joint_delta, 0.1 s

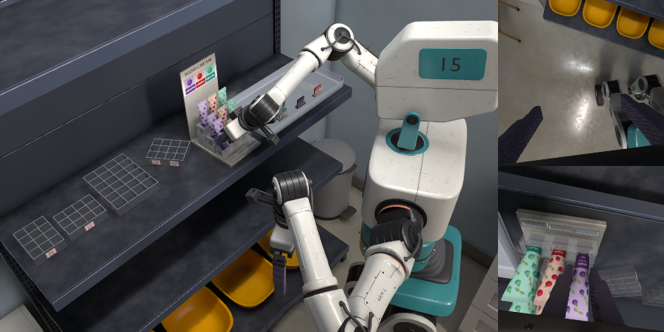R joints 124 8 -114 88 -97 80 -79, 591 -66 1075, 61 -26 -75, 39 92 0, 26. L joints 139 79 -98 127 -56 115 -124, 269 331 1106, 0 0 -100, 0 -100 0, 128. Torso joints 342. Base. Camera 93 974 2079, 27 -66 -70, -94 -33 -4

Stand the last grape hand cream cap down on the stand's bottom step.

R511478462555441491589510 L499501499501499499499500 T501 B500500500
